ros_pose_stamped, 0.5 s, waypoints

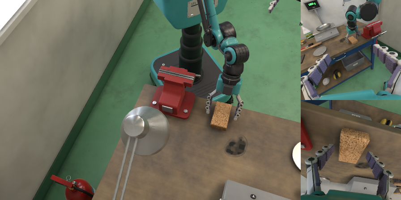R 680 -247 29, 30 -29 -91, 69 72 0, 93. L 516 105 228, 40 -87 -30, -91 -41 -2, 116. Camera 1107 -645 1031, -52 15 -84, 41 91 -10
right_pose: {position: {x: 0.6804, y: -0.2469, z: 0.0294}, orientation: {x: 0.364, y: 0.907, z: -0.079, w: 0.196}}
right_gripper: {position: 0.0927}
left_pose: {position: {x: 0.5160, y: 0.1048, z: 0.2281}, orientation: {x: 0.675, y: -0.442, z: 0.499, w: 0.315}}
left_gripper: {position: 0.1160}

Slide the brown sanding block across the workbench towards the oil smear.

right_pose: {position: {x: 0.6814, y: -0.2482, z: 0.0251}, orientation: {x: 0.368, y: 0.904, z: -0.081, w: 0.200}}
left_pose: {position: {x: 0.5153, y: 0.1051, z: 0.2283}, orientation: {x: 0.675, y: -0.442, z: 0.500, w: 0.315}}
